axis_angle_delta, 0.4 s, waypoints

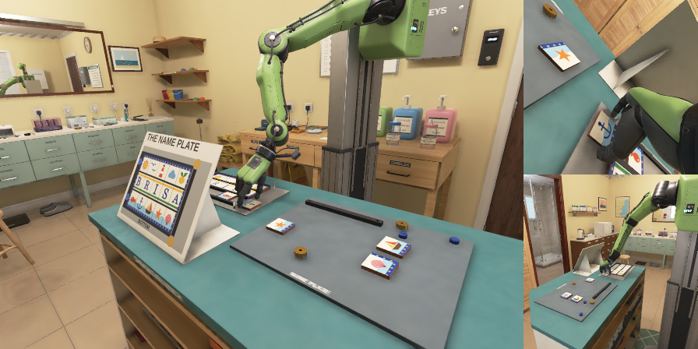R 31 -628 26, -25 -8 -96, 31 -95 0, 42, tips 15 8 124, 15 85 125, 6 44 74, -10 40 66. Base. Camera 716 -1001 367, -81 50 -32, 53 84 -3

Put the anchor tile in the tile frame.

position: 0.1 0.0 -1.0; rotation: -0.10 0.99 -0.02 0.7; gripper: 4.2; thumb: 0.0 0.1 0.0; index: 0.0 0.0 0.0; middle: 0.0 0.0 -0.1; ring: 0.0 0.0 -0.1
base: 0.0 0.0 0.0
